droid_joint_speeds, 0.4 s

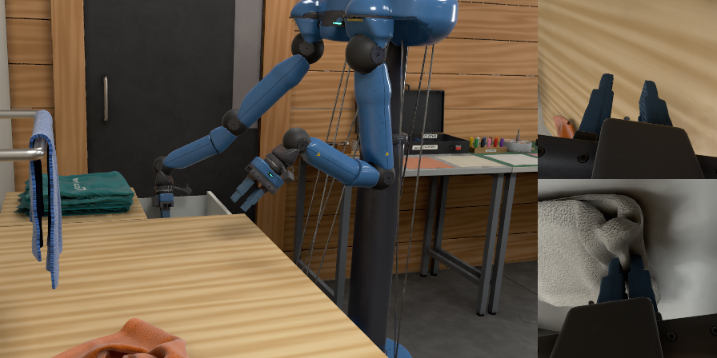R joints 25 36 27 15 -70 -31, 540 -365 674, 0 27 -96, 1 -96 -27, 9. L joints 11 -19 137 8 -76 -100, 441 257 938, 68 0 -73, -73 0 -68, 29. Torso joints 677. Base. Camera 894 1788 1384, -32 -92 -23, -95 32 4

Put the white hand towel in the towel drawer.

[0.01, -0.13, 0.36, -0.02, -0.22, 0.05, 0.94, 0.01, -0.01, 0.01, 0.01, 0.00, -0.01, 0.69, 0.000, 0.000, 0.000, 0.000]
